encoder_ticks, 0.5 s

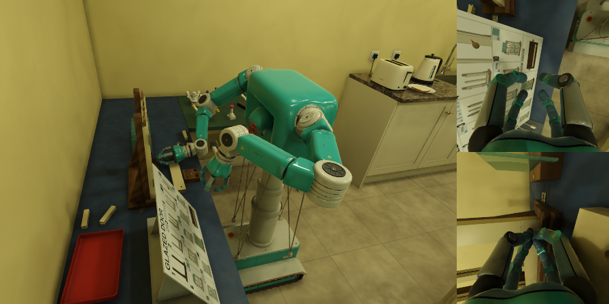R joints 49 32 -85 91 -32 -74 -25, 564 -141 808, 98 0 -19, -13 71 -70, 3, tips 0 -8 123, 10 0 123, 0 8 124, -9 0 124. L joints 53 81 -44 128 84 -77 111, 414 300 980, 28 -16 -95, -61 -79 -5, 30, tips 0 22 124, 22 0 123, 0 -22 123, -22 0 123. Torso joints 435. Base. Camera 596 988 1585, -27 -79 -55, -96 28 7
2602,2408,1082,3086,1684,1211,1759,3,0,-8,123,10,0,123,0,8,124,-9,0,124,2656,2974,1546,3501,3004,1171,3315,30,0,22,124,22,0,123,0,-22,123,-22,0,123,435,0,0,2048

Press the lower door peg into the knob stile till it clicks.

2605,2404,1085,3072,1686,1221,1762,0,0,-1,122,2,0,122,0,0,122,0,0,122,2656,2973,1546,3501,3004,1171,3315,31,0,22,124,21,0,124,0,-22,123,-22,0,123,435,0,0,2048
